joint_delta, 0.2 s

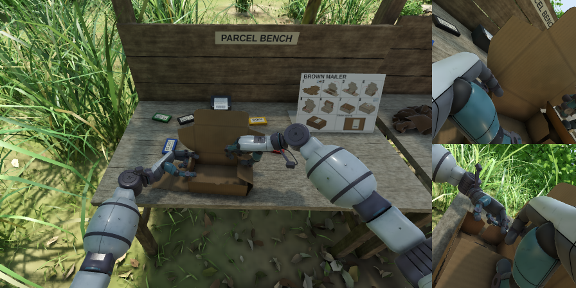R joints 37 36 -37 91 96 -56 -61, 646 -81 123, 10 41 -91, 21 88 42, 16, tips 24 33 133, 26 84 136, 9 55 93. L joints 17 14 -5 81 96 -53 -2, 658 95 80, -4 -98 -19, -100 5 -1, 48, tips 23 -11 153, 22 -105 155, 9 -54 93. Torso joints 564. Base. Head 0 46. Camera 111 0 766, 70 0 -72, 0 -100 0

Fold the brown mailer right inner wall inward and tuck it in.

R486522542503557480464502t500499501i500499500m500500499 L500494503486508496486506t486505498i496498499m500500500 T498 B500500500 E499500
